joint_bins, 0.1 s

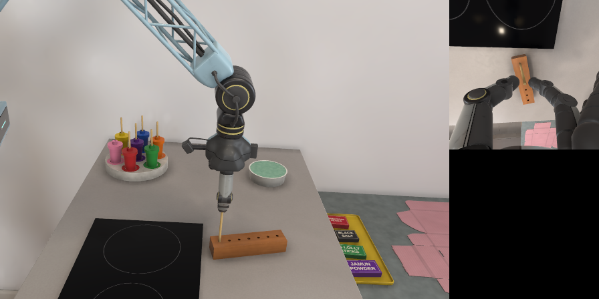R joints 34 39 19 99 -10 45 -86, 707 -217 163, 1 8 -100, 27 96 8, 16, tips 0 -21 176, 30 125 157, 0 18 178, -30 125 157. Torso joints 661. Camera 452 -1009 687, 27 86 -43, 96 -27 7

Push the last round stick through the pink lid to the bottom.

128 129 128 128 128 127 128 12 128 129 128 128 128 128 128 127 128 128 128 128 128
